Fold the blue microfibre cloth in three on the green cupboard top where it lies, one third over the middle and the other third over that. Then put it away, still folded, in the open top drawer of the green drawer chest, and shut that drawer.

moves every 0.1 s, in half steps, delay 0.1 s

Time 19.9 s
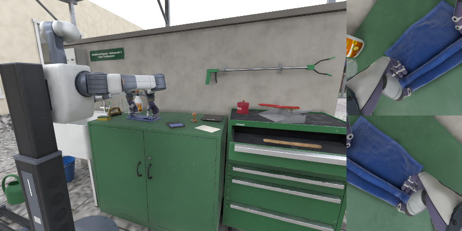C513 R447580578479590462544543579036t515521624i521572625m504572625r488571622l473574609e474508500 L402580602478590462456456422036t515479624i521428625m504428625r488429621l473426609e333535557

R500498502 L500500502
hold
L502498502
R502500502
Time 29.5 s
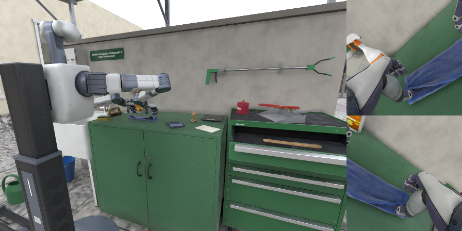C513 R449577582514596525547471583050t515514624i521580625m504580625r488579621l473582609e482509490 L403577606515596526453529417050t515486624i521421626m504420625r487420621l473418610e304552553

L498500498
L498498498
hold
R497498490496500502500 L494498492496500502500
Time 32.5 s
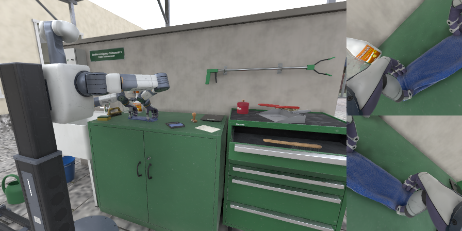C513 R448583583501600503546497589047t515516624i521578625m504578625r488578622l472579609e480508493 L405583604502600503454503411046t515484624i521423626m504422625r487422622l473420610e315548555

Rt500504500i500495500m500495500r500495500l500494500 Lt500496500i500506500m500505500r500505500l500503500
Rt500504500i500495500m500495500r500495500l500494500 Li500506500m500505500r500505500l500503500
R502510500t500504500i500495500m500495500r500495500l500495500 Lt500496500i500506500m500505500r500505500l500503500
Rt500504500i500495500m500495500r500495500l500495500 Lt500496500i500506500m500505500r500505500l500504500
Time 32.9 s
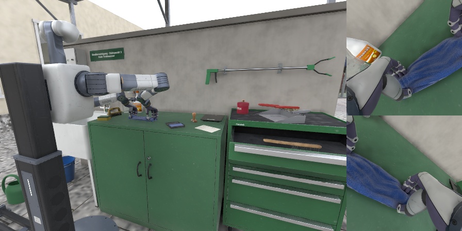C513 R448583583501600503546497589038t515520624i521573625m504572625r488572622l472571609e480508493 L405583604502600503454503411037t515480624i521429626m504428625r487428622l472424610e315548555

Rt500504500i500495500m500495500r500495500l500495500 Lt500496500i500506500m500505500r500505500
Rt500504500i500495500m500495500r500495500l500495500 Lt500496500i500507499m500504500r500505500l500504500
Rt500499500i500495500m500495500r500495500l500495500 Lt500496500i500507499m500504500r500505500l500504500
Rt500499500i500495500m500495500r500495500l500495500 Lt500496500i500506499m500504500r500505500l500504500
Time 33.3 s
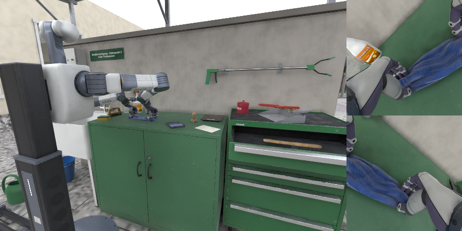C513 R448583583501600503546497589029t515522624i521567625m504566625r488566622l472565609e480508493 L405583604502600503454503411027t516477624i521435625m504434625r487434622l472428610e315548555

Ri500495500m500496500r500495500l500495500 Lt499495500i500505500m500504500r500505500l500505500
Ri500494500m500496500r500495500l500495500 Lt499495500i500504500m500504501r500505500l500505500
Ri500494500m500496500r500495500l500495500 Lt499495500i500505500m500504501r500505500l500506500
Ri500494500m500496501r500495500l500495500 Lt500494500i500506500m500504501r500505500l500506500
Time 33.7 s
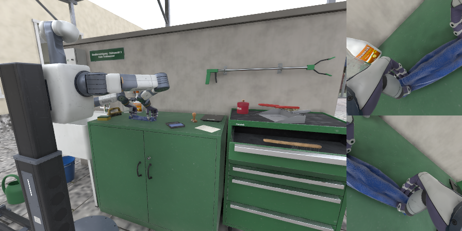C513 R448583583501600503546496589025t515522624i521562626m504561625r488561622l472559609e480508493 L405583604502600503454503411019t515473625i521440626m504439625r487440622l472434610e315548555

Ri500494499m500496500r500495500l500495500 Lt500494500i500506500m500505500r500505500l500506500
Ri500493499m500496500r500494500l500495500 Lt500493500i500507500m500505500r500506500l500506500
Ri500494500m500495500r500494500l501495500 Lt500497499i500508499m500506500r500506500l500506500
Ri500495500r500494500l501495500 Li500509498m500506500r500506500l500506500
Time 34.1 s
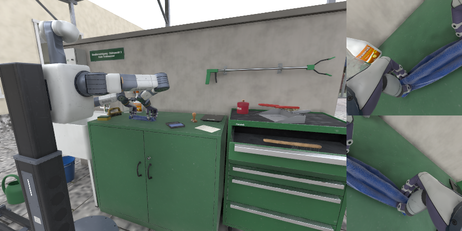C513 R448583583501600503546497589019t515521624i521555625m504556625r488555622l472553609e480508493 L405583604502600503454503411013t515472626i521444627m504443626r487446622l472441610e315548555

Ri500494499m500496500r500494499 Li500504498m500507499r500506499l500506499
Ri500493498m500496500r500495499 Lm500507499l501506499
Rm500496501 Li500502499m500507499l501505500
Rm500496500 L498510500t500486497i499507498m500503498
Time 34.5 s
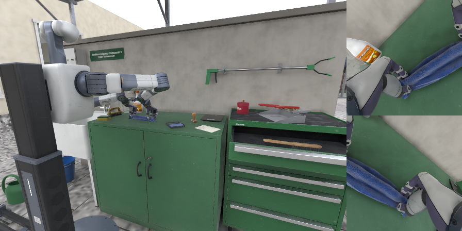C513 R448583583501600503546497589015t515520624i521550625m504551625r487548622l473549609e480508493 L405583604502600503454503411012t516474625i521446626m504448626r487452622l472449609e315548555

Rt500507500i500499500m499500500 Lt502471491i499515495m501506496
Rt501522496i499493497m500497498 Lt504457482i498522490m501510494
Rt503537489i498485493m501493496 Lt505456478i497524488m501512493
Rt505546480i497478488m501488494 Lt504457478
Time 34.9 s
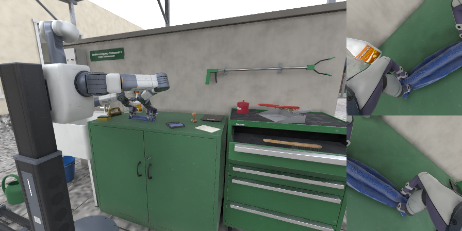C513 R448583583501600503546497589010t516524625i521549625m504550625r488548621l473549609e480508493 L405583604502600503454503411007t516470625i522448626m504448626r487452621l473451610e315548555

Lt504457479i497525488m501513494
Ri498477488
Rt504542481i497477488m497488494 Lt504457478i496526487m499514493
Lt504456478
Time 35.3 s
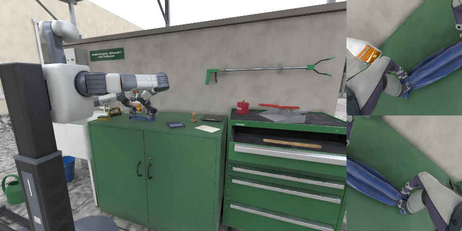C513 R448583582501600503546497589007t516527624i521549625m508549625r488547621l473549609e480508493 L405583604502600503454503411006t517470625i522449626m508449626r487452621l473451610e315548555

Rt504543481m498487494
Rt505543480 Lm499514493
Rt505544480
Rm502487493
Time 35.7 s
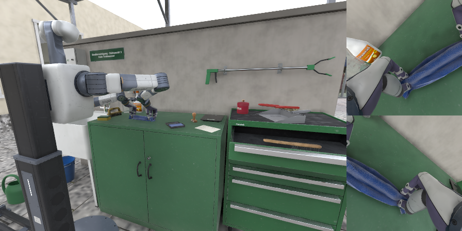C513 R448583583501600503546497589006t516527624i521549625m503548625r488547621l473549609e480508494 L405583604502600503454503411006t516470625i522449626m504450626r487453621l473451610e315548555

R502502500 L500500502498500502500t505455478i496526487m502514493
R502488500496500502500 L500488502496500504500
R502476502494500502500 L502476504496500504500
R500464502494500502500t504544479 L502466502496500504500t504454477
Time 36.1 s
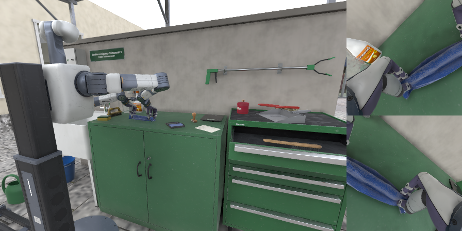C513 R448581583501600501546498589006t516528625i521549625m505549626r488547621l473549609e480506493 L405581604500600501454501411005t516470625i522449626m504450626r487453621l473451610e316547556

R492456496 L492458494m501514492
R483448489500498502500 L483450483500496500500e483480511
R471446478500494500500 L466446470500494500500
R462448472500490500500 L454448457498490500500
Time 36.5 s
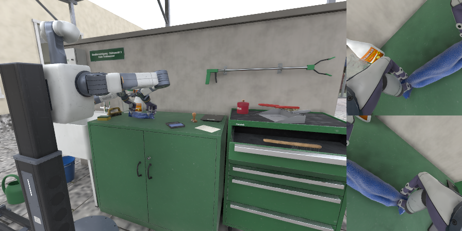C513 R446572581500600500545500589006t516528625i521549625m505549626r488547621l473549609e481501492 L403572602500600500455500411005t516470625i522449626m504450626r487453621l473451610e313543558

R454454465498488500500 L447454451498490500500
R452462465498490502500 L445462447500490500500
R448470463498490500500 L441470444500488502500
R446476463500488500500e498480498 L439476442498488502500
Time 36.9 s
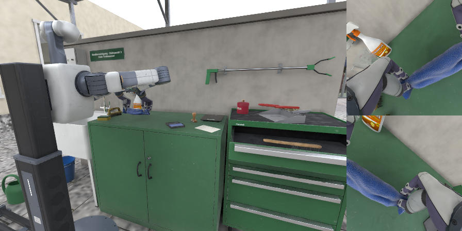C513 R437563575500600500539500592006t517528625i521549625m505549626r488547621l473549609e481497490 L392563592500600501461501408005t516470625i522449626m504450626r487453621l473451610e304544558

R440480458500486500500e496478500 L436480438498488502500
R440482458500488502500 L434482436498488500500
R440484458498488502500 L434484436498488500500e454504491
R442486461498488500500 L436486438498488502500e454492495
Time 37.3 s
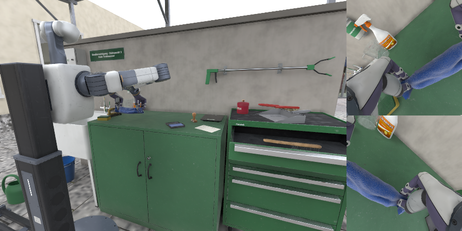C513 R425559566500600500531500595006t517528625i521550625m505549626r488547621l473549609e481493490 L379559580500600500469500405005t515470625i522449626m504450626r487453621l473451610e295545556

R450488465498488500500 L445488447500488502500e458478502
R460490470500488500500 L455492455500488502500e464472506
R475494481 L470494472e476478505
L487498487498496500500e488486503
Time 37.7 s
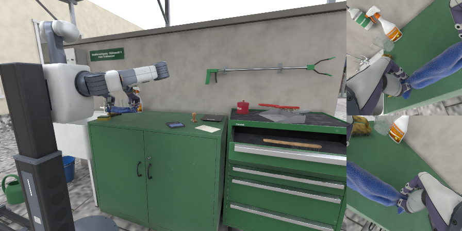C513 R415557559500600500523500597006t518528625i521550625m505549626r488547621l473549609e479491492 L369557570499600501477501403005t515470625i522449626m504450627r487453621l473451610e287541557

R498500500 Le498498500
hold
L502500502498500502500
hold
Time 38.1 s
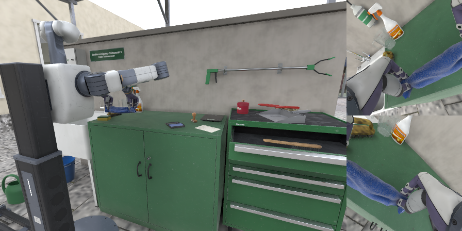C513 R415557559500600500522500597006t518528625i521550625m505549626r488547621l473549609e479491492 L368557569500600500478500402005t515470625i522449626m504450627r487453621l473451610e287541557

hold
hold
B500499499
B500495497
B500489494
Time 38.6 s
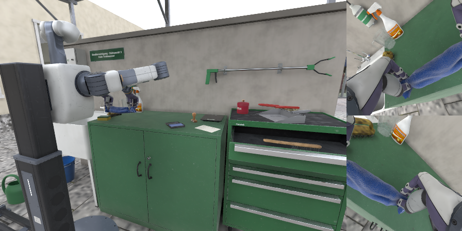C513 R415557559500600500522500597006t518528625i521550625m505549626r488547621l473549609e480491491 L368557569499600500478499403005t515470625i522449626m504450627r487453621l473451610e288541557

B500482491
B500476487
B501469483
B501463479
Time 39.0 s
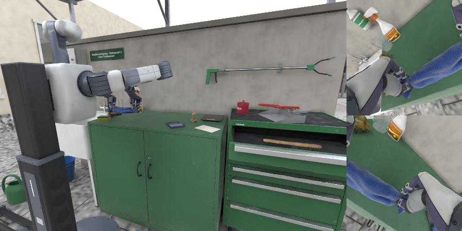C513 R426557554500600500525500597006t517528625i521550625m505549626r488547621l473549609e490491484 L379557566499600500475499403005t515470625i522449626m504450627r487453621l473451610e301541556

B501457476
B502452473
B504446470
B506441467
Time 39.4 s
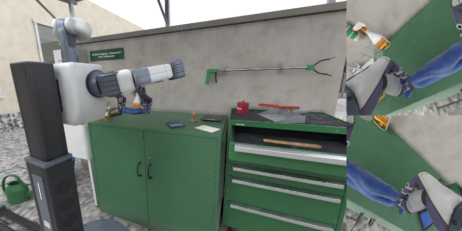C513 R450557543500600500532500595006t517528625i521550625m505549626r488547621l473549609e511491467 L405557558499600500468499405005t515470625i522449626m504450627r487453621l473451610e328541553

B507439465
B509436463
B511433461
B513431460
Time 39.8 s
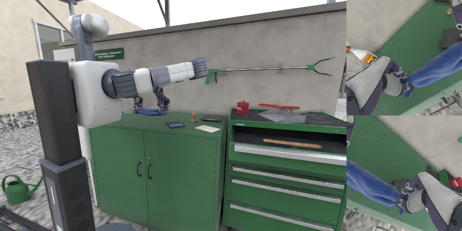C513 R486557526500600500542500591006t516528625i522550625m505549626r488547621l473549609e539491444 L442557545499600500459499409005t516470625i522449626m504450626r487453621l473451610e365541549

B516429459
B519428457
B520430457
L498500500500500498500 B522430456
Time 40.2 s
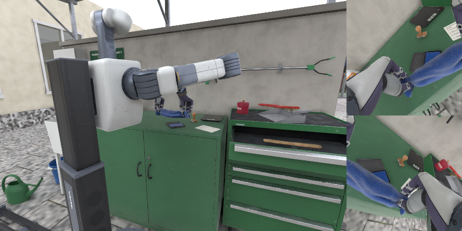C513 R525557505500600500552500585006t516528625i522550625m505549626r488547621l473549609e568491417 L484557529499600500448499415005t517469625i522449626m504450626r487453621l473451610e409541543

B524433458
B525436458
B526438458
Lt504455477 B527441459
